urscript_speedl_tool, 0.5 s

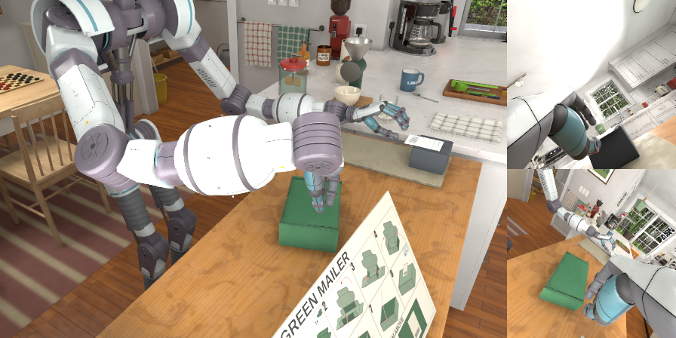R 144 518 710, 8 99 6, 39 -9 91, 6, tips 22 40 153, 29 69 155, 6 65 154. L 499 613 1246, 74 47 -47, -40 88 25, 26, tips 22 -35 153, 30 -81 155, 6 -81 155. Base. Camera 725, -1 52 85, 100 2 0

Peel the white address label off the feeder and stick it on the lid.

speedl(in_tool([0.000, 0.000, 0.000, 0.00, 0.00, 0.00]), a=5) # right
rq_move(255) # right
set_thumb([0.000, 0.018, 0.000]) # right
set_index([0.000, -0.004, 0.000]) # right
set_middle([0.000, 0.000, 0.000]) # right
speedl(in_tool([0.000, -0.002, -0.001, 0.00, 0.00, 0.00]), a=5) # left
rq_move(198) # left
set_thumb([0.000, 0.000, 0.000]) # left
set_index([0.000, 0.000, 0.000]) # left
set_middle([0.000, 0.000, 0.000]) # left
set_base([0.000, 0.000, 0.000])
